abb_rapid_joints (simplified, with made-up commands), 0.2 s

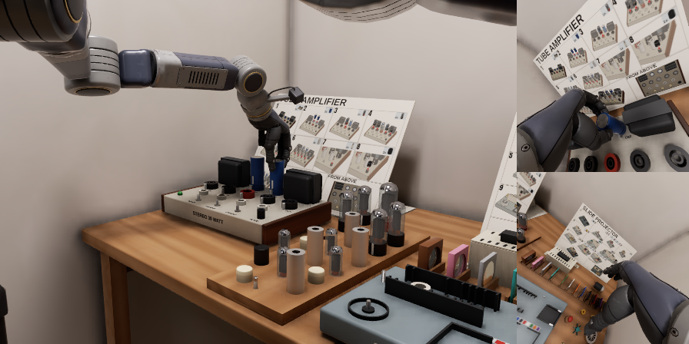R joints 64 78 -52 105 67 -98 27, 477 -315 332, 0 0 -100, 100 0 0, 96, tips 15 -12 123, 21 106 124, 4 106 125, -13 107 122, -28 104 102. L joints 46 75 -86 58 52 -52 36, 673 364 120, 3 2 -100, -96 -27 -4, 25, tips 15 -26 124, 24 -66 125, 7 -66 125, -10 -43 56, -22 -42 51. Torso joints 620. Base. Camera -147 -355 342, 71 67 -22, 69 -73 0
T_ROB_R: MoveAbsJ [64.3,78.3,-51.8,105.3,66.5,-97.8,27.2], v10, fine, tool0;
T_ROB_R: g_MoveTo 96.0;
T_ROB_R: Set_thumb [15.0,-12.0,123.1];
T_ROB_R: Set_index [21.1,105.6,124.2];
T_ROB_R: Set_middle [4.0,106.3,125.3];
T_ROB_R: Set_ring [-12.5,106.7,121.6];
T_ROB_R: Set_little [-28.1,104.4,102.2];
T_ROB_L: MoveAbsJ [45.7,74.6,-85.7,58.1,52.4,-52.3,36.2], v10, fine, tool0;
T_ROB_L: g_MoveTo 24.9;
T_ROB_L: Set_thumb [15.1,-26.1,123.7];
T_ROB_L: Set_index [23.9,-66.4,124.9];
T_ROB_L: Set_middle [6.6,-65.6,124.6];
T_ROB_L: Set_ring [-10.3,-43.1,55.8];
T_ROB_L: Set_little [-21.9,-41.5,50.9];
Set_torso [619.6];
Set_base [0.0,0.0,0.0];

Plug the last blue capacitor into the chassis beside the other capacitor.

T_ROB_R: MoveAbsJ [63.7,78.7,-51.8,104.7,66.5,-97.8,27.3], v20, fine, tool0;
T_ROB_L: MoveAbsJ [44.9,73.2,-86.5,56.3,52.5,-51.3,35.7], v60, fine, tool0;
T_ROB_L: g_MoveTo 10.3;
T_ROB_L: Set_thumb [19.2,-63.1,107.9];
T_ROB_L: Set_index [21.4,-48.0,119.1];
T_ROB_L: Set_middle [5.4,-47.1,117.1];
T_ROB_L: Set_ring [-10.4,-43.3,55.6];
T_ROB_L: Set_little [-21.5,-41.5,50.8];
Set_torso [618.3];
